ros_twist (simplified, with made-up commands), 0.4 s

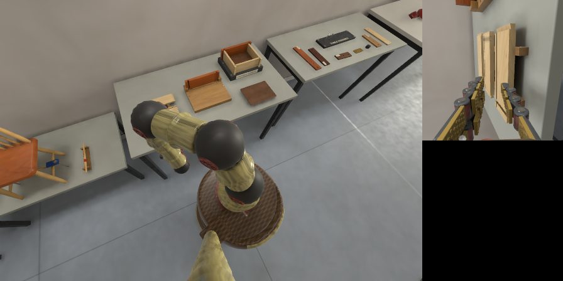R 564 39 82, 91 -25 -32, -32 6 -95, 29. Base. Camera 25 154 986, 33 -28 -90, -64 -77 0

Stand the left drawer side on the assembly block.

twist: {linear: {x: 0.004, y: 0.005, z: -0.007}, angular: {x: 0.03, y: -0.06, z: -0.04}}
gripper: {position: 0.029}
cmd_vel: {linear: {x: 0.000, y: 0.000}, angular: {z: 0.000}}
